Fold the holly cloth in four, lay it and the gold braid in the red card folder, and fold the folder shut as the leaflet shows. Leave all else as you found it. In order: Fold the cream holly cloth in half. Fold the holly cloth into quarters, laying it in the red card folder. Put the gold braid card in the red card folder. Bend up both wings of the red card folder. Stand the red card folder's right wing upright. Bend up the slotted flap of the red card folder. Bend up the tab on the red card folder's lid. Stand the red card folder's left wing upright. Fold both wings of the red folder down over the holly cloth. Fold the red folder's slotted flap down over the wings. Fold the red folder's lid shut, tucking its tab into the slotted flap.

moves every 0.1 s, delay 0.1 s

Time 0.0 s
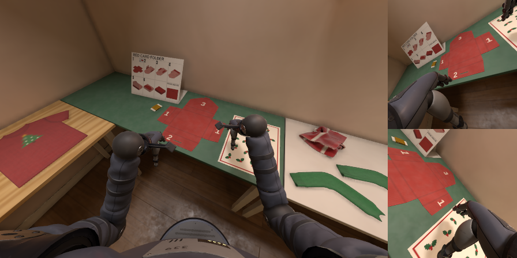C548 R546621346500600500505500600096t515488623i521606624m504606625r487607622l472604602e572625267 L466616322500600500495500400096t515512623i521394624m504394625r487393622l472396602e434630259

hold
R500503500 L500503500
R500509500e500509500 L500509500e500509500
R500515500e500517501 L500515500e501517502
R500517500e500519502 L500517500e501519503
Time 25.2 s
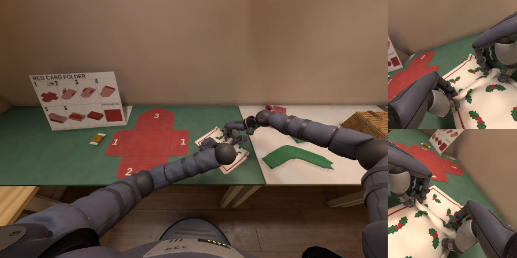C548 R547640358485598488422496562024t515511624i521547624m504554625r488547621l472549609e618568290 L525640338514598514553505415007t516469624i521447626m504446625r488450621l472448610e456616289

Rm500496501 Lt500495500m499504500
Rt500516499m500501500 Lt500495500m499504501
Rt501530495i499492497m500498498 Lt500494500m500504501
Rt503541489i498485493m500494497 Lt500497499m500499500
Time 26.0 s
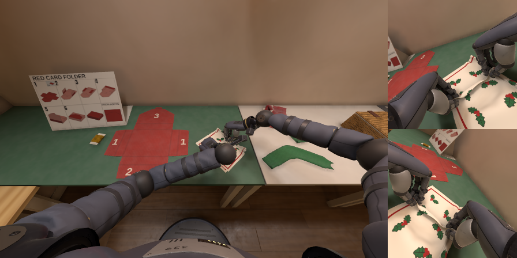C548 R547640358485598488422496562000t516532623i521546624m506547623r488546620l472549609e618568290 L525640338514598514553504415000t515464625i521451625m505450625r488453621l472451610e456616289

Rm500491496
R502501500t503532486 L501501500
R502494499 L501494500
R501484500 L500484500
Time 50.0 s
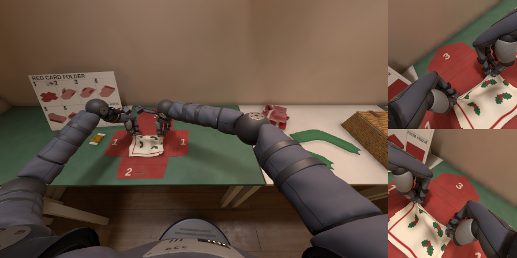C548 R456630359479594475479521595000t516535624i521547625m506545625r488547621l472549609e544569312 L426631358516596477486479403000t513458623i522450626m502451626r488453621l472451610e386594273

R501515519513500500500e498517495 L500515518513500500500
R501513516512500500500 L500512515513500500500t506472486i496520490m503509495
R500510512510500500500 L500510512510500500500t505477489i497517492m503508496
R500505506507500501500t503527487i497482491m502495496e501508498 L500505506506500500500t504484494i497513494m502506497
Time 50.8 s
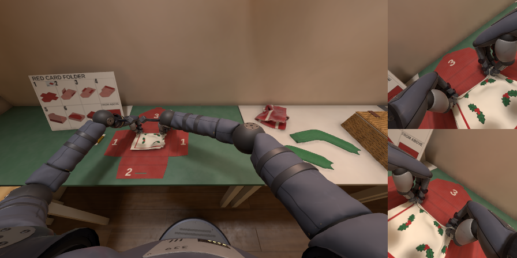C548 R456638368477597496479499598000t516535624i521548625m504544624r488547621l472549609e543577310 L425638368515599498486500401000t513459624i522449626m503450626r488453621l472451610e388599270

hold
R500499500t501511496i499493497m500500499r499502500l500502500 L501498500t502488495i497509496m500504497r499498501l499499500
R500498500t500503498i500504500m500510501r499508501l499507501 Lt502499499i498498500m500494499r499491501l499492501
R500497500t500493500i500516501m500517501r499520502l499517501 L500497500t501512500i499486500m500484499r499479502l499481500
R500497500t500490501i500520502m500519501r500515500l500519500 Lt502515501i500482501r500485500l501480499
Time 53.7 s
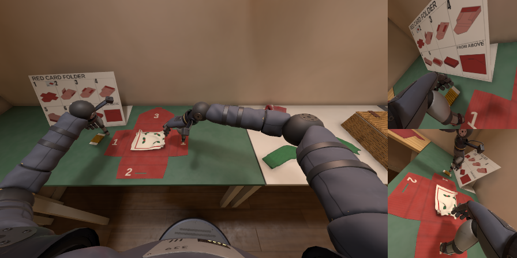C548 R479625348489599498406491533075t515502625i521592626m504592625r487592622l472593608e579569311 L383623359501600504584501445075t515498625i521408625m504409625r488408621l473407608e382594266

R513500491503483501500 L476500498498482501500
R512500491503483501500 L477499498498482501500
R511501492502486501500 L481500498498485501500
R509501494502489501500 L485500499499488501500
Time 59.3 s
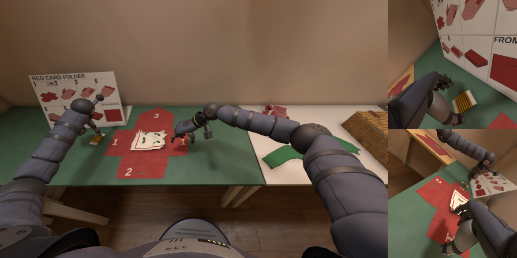C548 R488627343488599500401488499051t515503624i515595626m506544575r490540566l479539560e587574308 L368629357498600500598502480075t515498625i521408625m504409625r488408621l473407608e386595272

R511510500t501509486i501487483 L500525500
R507506500t501512490i501489486 L500514500
Rt501511496i501490492
Rt500507499i501491498 L500500500
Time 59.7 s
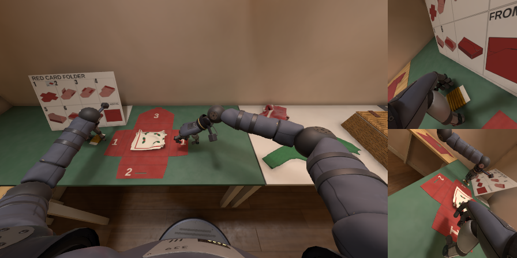C548 R492631343488599500401488499029t516517607i516577610m506544575r490540566l479539560e589576306 L368640357498600500598502480075t515498625i521408625m504409625r488408621l473407608e387598271

Rt500502500i501495500 Lt500497500i500504500m500504500r500505500l500504501
Ri501495500 Lt500489500i500512500m500512500r500513500l500512501
Li500512500m500512500r500513500l500511501
Rt500502500i500498500 Lt500490500i500512500m500512500r500512500l500512500
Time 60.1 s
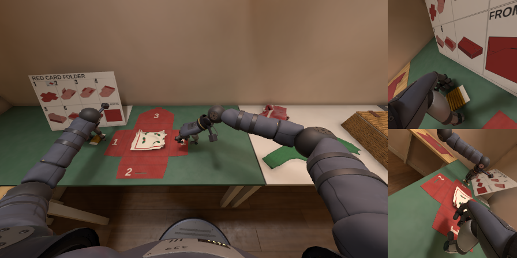C548 R493631343488599500401488499018t517524606i517569608m506544575r490540566l479539560e590576306 L368640357498600500598502480066t515495625i521413625m504414625r488413621l473413609e388598271

Rt500500499 Lt500490500i500512500m500512500r500512500l500511500
Rt500502499i500496499m500500498r500500499l500500499 Lt500491500i500507500m500505500r500505500l500505500
Rt501500500i500499500m500500499r500500499l501500500 Lt500500499i500501500m501500500l500503500
Rt500503500i500498499m500500499l500500499 Lt500495499i500501499m501500499
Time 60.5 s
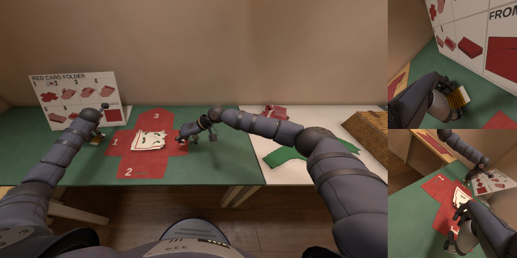C548 R493631343488599500401488499015t517525606i517566608m506544574r490540566l479539559e590576306 L368640357498600500598502480046t515487625i521426626m503426626r487427622l473427609e388598271

Ri500502500m500500501r500500501l500500501 Lt500490499i500504499m500502499
Rt500501500 Lt500488499
Lt500487498i500507499m500505499l500501500
Li500508499l500503500
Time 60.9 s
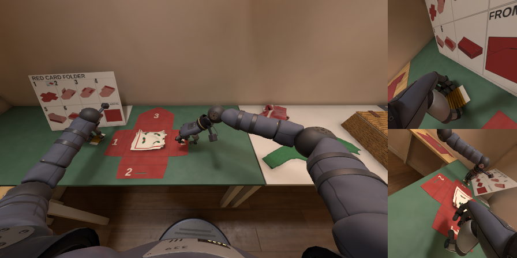C548 R493631343488599500401488499013t517527606i518567607m506544574r490540566l479539560e590576306 L368640357498600500598502480045t515485625i521425625m504425625r487426622l473428609e388598271

L500499500
L500492500
L500483500
L500474500
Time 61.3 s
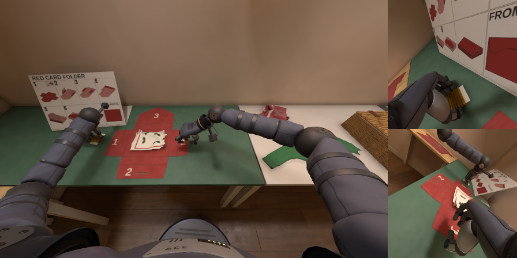C548 R493631343488599500401488499014t517527606i518567607m506544574r490540566l479539560e590576306 L368638357498600500598502480045t515485624i521426625m504426625r487426622l472430609e387598271

L500470499
L500472500
L501479500
L501489500
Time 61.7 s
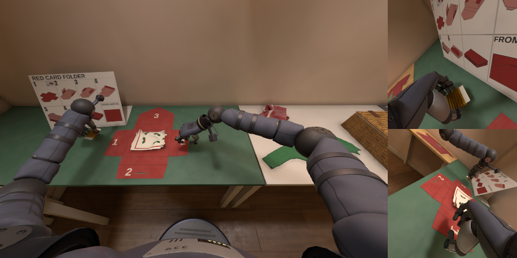C548 R493631343488599500401488499014t517527606i518567607m506544574r490540566l479539560e590576306 L368627357498600500598502480045t515485624i521426625m504426625r487426621l472430609e386595272

L500496500
hold
hold
L502500497500505500500
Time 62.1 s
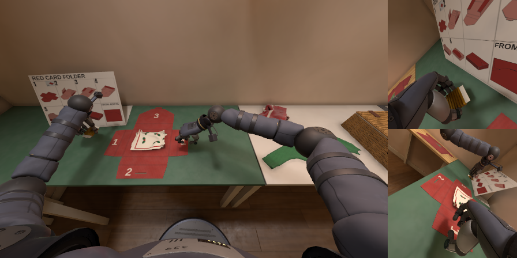C548 R493631343488599500401488499014t517527606i518567607m506544574r490540566l479539560e590576306 L368624357498600500598502480045t515485624i521426625m504426625r487426621l472430609e385594273

L505499495500510500500
L509499493500514500500
L511499493500517500500
L512499492500518500500e486492479
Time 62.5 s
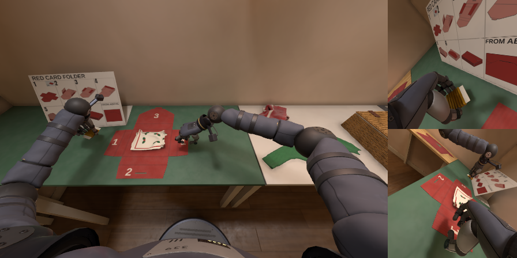C548 R493631343488599500401488499014t517527606i518567607m506544574r490540566l479539560e590576306 L371624355498600500594502465045t515485624i521426625m504426625r487426621l472430609e383593269

L513498493500518500500
L515499493500518499500
L515499493500519499500
L515499494500519500500
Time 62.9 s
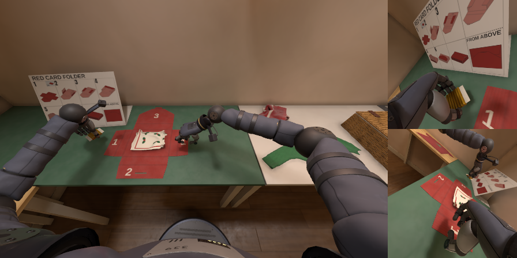C548 R493631343488599500401488499014t517527606i518567607m506544574r490540566l479539560e590576306 L377624352499600501581502441045t515485624i521426625m504426625r487426621l472430609e378590260

L516499494500518500500
L517499495500518500500
L518499495500518500500
L519500496500518499500
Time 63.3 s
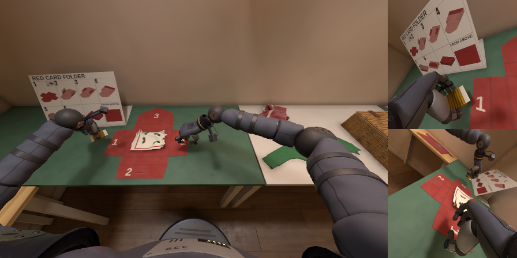C548 R493631343488599500401488499014t517527606i518567607m506544574r490540566l479539560e590576306 L384623350498600501561502421045t515485624i521426625m504426625r487426621l472430609e374586254

L519500496500519499500
L519499496500519500500
L520499497500518500500
L522500497500518500500
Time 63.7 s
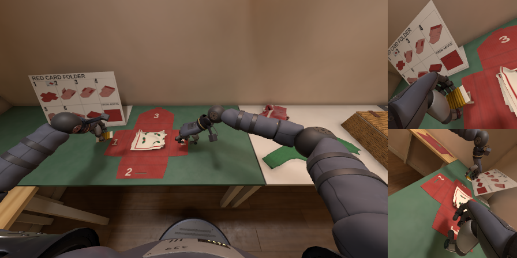C548 R493631343488599500401488499014t517527606i518567607m506544574r490540566l479539560e590576306 L392623348499600502537502407045t515485624i521426625m504426625r487426621l472430609e372583250

L522500497500518499500t501488499i499507499r500502500
L523499498500518499500
L523499499500518500500
L524500499500519500500
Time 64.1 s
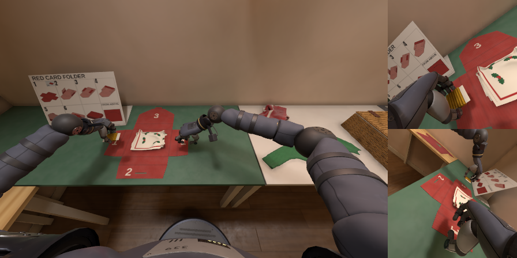C548 R493631343488599500401488499014t517527606i518567607m506544574r490540566l479539560e590576306 L402623348500600502511502401045t515486624i521426625m504426625r487426622l472430609e371581249

L524500499500519500500
L525500499500518499500
L526500500500518499500
L528504501500518500500
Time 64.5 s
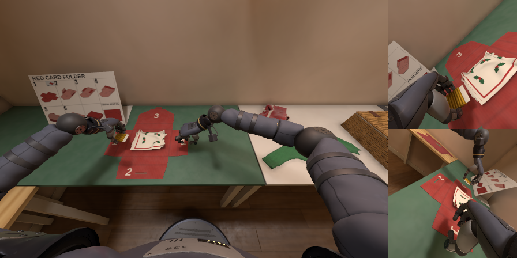C548 R493631343488599500401488499014t517527606i518567607m506544574r490540566l479539560e590576306 L412623347500600501484501401045t515486624i521426625m504426625r487427622l472430609e371581251

L529509502500517500500
L527516503500515499500
L524521503500513499500
L516523501500508500500
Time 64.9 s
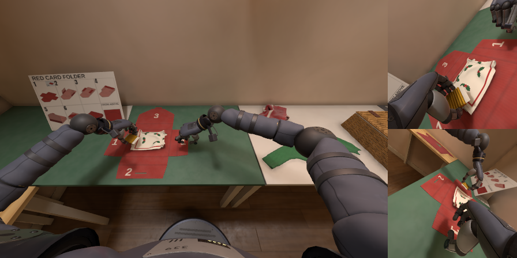C548 R492631343488599500401488499014t517527606i518567607m506544574r490540566l479539560e589576306 L424628348501600501460501408045t515486624i521426625m504426625r487427622l472430609e374586256

L507522501
L502518500500501500500
L500513500
L500507500
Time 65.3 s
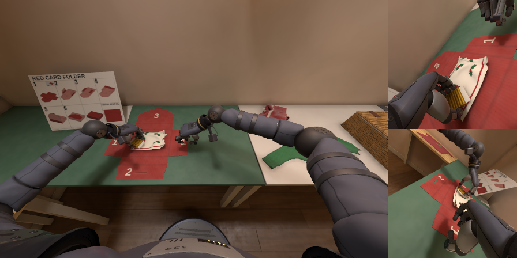C548 R493631343488599500401488499014t517527606i518567607m506544574r490540566l479539560e590576306 L427637349501600501455501411045t515486624i521426625m504426625r487427622l472430609e378592257

hold
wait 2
Lt500494500i500503500m500502500
Lt499500500i500501500m500501500r500501500
Lt500501500i500499500m500498500r500498500l500498500
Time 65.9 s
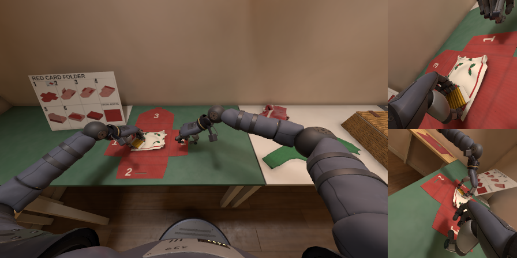C548 R493631343488599500401488499014t517527606i518567607m506544574r490540566l479539560e590576306 L427638349501600501455501411045t515486624i521426625m504426625r487427622l472430609e378592257

Lt500502500i500497500m500497500r500497500l500497500
Lt500503500i500496500m500496500r500495500l500495500
Lt500506500i500491500m500492500r500490500l500490500
Lt500503500i500493500m500493500l501488500
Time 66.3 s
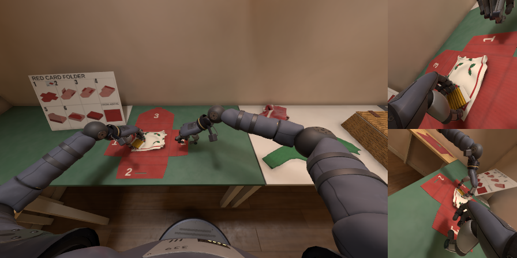C548 R493631343488599500401488499014t517527606i518567607m506544574r490540566l479539560e590576306 L427638349501600501455501411051t515489625i521423626m504423626r487424622l472427609e378592257

hold
Lt500499500l500496500
Ll499497500
L500496500
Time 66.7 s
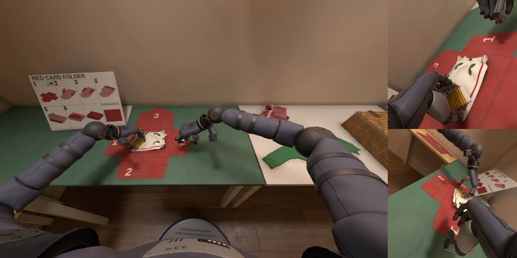C548 R493631343488599500401488499014t517527606i518567607m506544574r490540566l479539560e590576306 L427638349501600501455501411060t515491625i521416626m504416626r487415622l473415609e378592257

L500489499
L498481499
L496475498
L491475497501503500500
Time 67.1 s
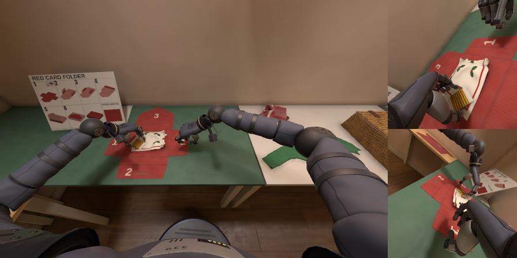C548 R493631343488599500401488499014t517527606i518567607m506544574r490540566l479539560e590576306 L427632349501600501455502410060t515491625i521416626m504416626r487415622l472413609e377590257

L485480495501509500500
L481487495501512499500
L483493496500511499500
L489497497500507499500
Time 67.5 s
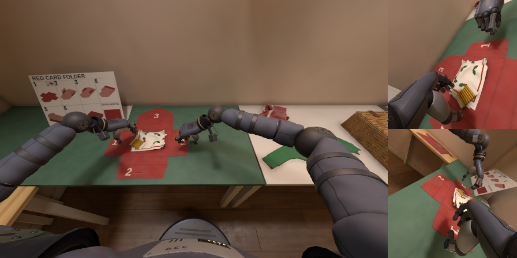C548 R493631343488599500401488499014t517527606i518567607m506544574r490540566l479539560e590576306 L420625347502600503445503417060t515491625i521416626m504416626r487415622l472413609e372582255

hold
L499500500500501500500
hold
hold
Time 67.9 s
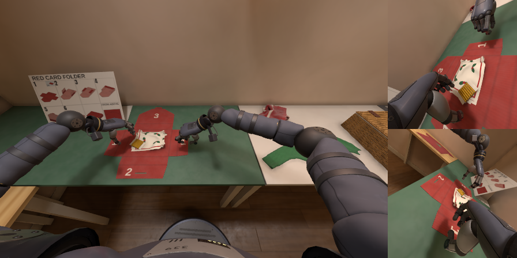C548 R493631343488599500401488499014t517527606i518567607m506544574r490540566l479539560e589576306 L418624346502600503441503420060t515491625i521416626m504416626r487415622l472413609e371580254

Li500498500
Lt500505501i499493501m500511496r500506499l501501500
Lt500512500i497486500m501530480r501527489l503518500
Lt500518499i495483498m502536462r502543465l506540487
Lt500516498i495487498m502526460r502534451l506545462
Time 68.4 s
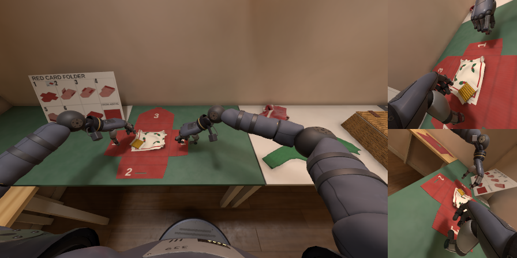C548 R493631343488599500401488499014t517527606i518567607m506544574r490540566l479539560e590576306 L418624346502600502441503420062t515499625i519405626m504439612r488435615l474426610e371580254

Li497493498r502515460l503525455
Lr501502480l501506470
Lm500501494l500499486
Lm500499495r500500498l501500495
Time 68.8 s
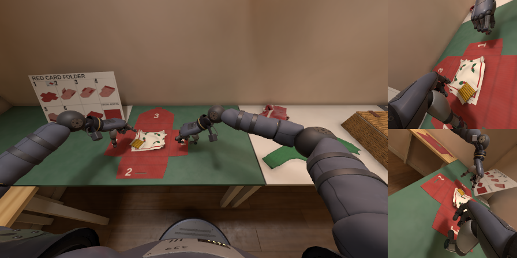C548 R493631343488599500401488499014t517527606i518567607m506544574r490540566l479539560e590576306 L418624346502600503441503420070t515512623i515398625m506457579r490460567l479461564e371580254

Ll500499497
L499500500500501500500t500490502i500505501l500500499
R500501500 L495499499501505500500t500484501i500512500
R500502500 L490499497501510499500t500485499i500510500
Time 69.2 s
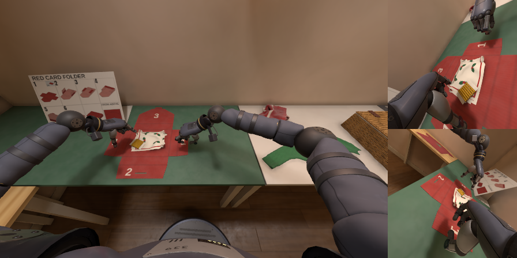C548 R493631343488599500401488499014t517527606i518567607m506544574r490540566l479539560e590576306 L418624346502600503439503420062t515507624i515403626m506456574r490460566l478461560e371580254

R500503500 L484500496501515499500t500490494i500506498
R500503500 L481501496501518499500t500490487i500509486
R500504500 L480501496501519499500t501490485i501511482
R500504500 L480501496500520499500t501488488i501509485
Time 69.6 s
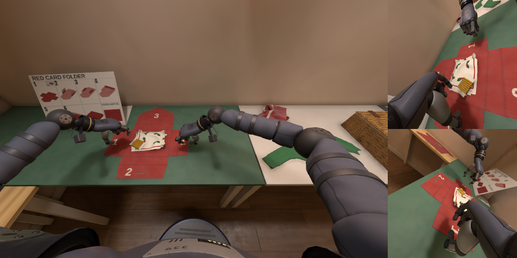C548 R493632343488599500401488499014t517527606i518567607m506544574r490540566l479539560e589577306 L411624345505600504423506436037t516489615i515418618m506456574r490460566l478461560e371579253

R500504499 L479501496500520499500t501488494i501509494
R500504499 L479502496501519499500t500492498i501510499
R500505500 L479502497501519499500i501505500
R500505500 L479504497501519499500t500500499i500504500
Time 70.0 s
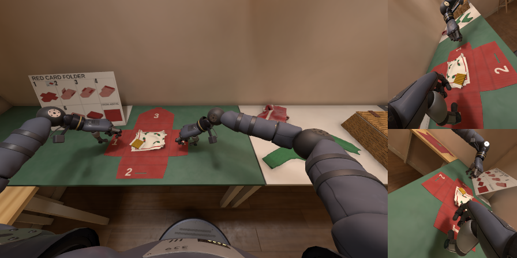C548 R493634343488599500401488499014t517527606i518567607m506544574r490540566l479539560e589578305 L402625343507600503408508461019t516477607i517430608m506456574r490460566l478461560e372582256

R500504500 L479509497500519499500t500501500
R501504500 L480515498500517499500t500499500i500502500
R500504500 L483520499500514498500t501498500
R500504500 L486522499500512499500t501496499i501505498m500500499r500499499l501500499
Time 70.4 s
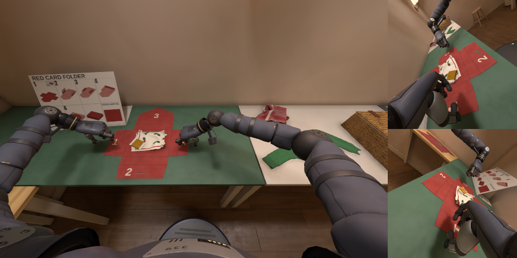C548 R493636343488599500401488499014t517527606i518567607m506544574r490540566l479539560e589579305 L394630342511599502402511486017t516476606i517432608m506456574r490460566l478461560e376585264

R500503500 L489519499500509499500t501498500i500501500m500501500r500499500
R501502500 L492514499500507500500t500497499i500504499m500500499r500500499
L496507499t500500501i500498501m500500501r500500501
L499502500500501500500
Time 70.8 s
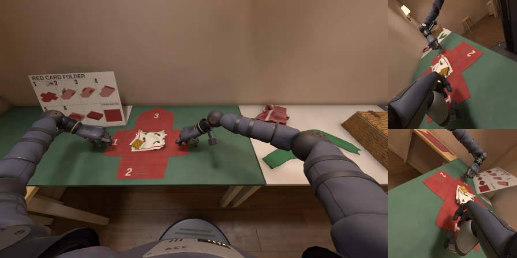C548 R493637343488599500401488499014t517527606i518567607m506544574r490540566l479539560e589580305 L390637341512599500401512498011t517472606i518435607m506457573r490460566l479461559e380587270

L500500500
hold
R500501500 L500501500
R499504500 L500503500
R498507500 L501507500
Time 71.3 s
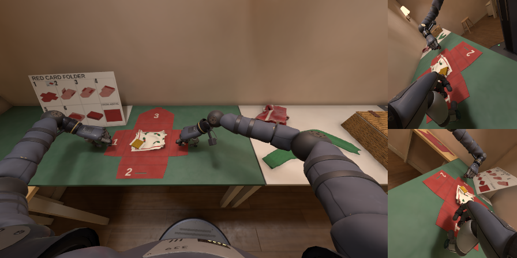C548 R493637343488599500401488499014t517527606i518567607m506544574r490540566l479539560e589580305 L389637341513599500401513499014t517473607i518433608m506456574r490460566l479461559e380587270

R498510500 L502511501
R499512500 L502513501
R499514501 L501513501
R498513500 L502512501
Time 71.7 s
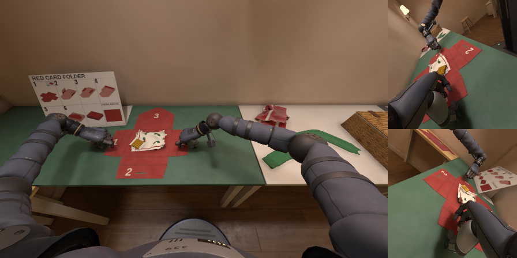C548 R492641343488599499401488499014t517527606i518567607m506544574r490540566l479539560e587582305 L390642341512599500401512498014t517473607i518433608m506456574r490460566l479461559e381589271

R497507500 L503507501
R496502500t500500501 L504502500
R494502500e495498503 L506502500
R494501500 L506501500
